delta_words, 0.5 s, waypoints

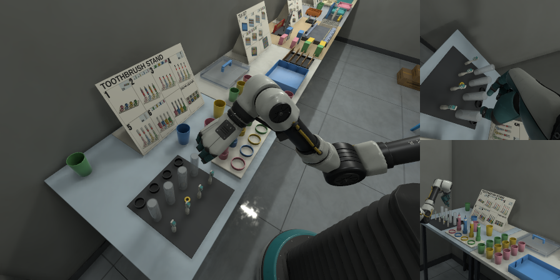R 34 451 328, -24 95 22, -66 1 -75, 14, tips 15 26 125, 16 67 125, 6 43 74, -10 40 66, -22 39 59. Base. Camera 643, 6 76 65, 100 -8 0

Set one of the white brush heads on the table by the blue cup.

R left 23 down 69 near 41 tipaway 3 ccw 7 tipleft 4 open 1t500499500i500501500m500500500r500500500l500500500 B500500500
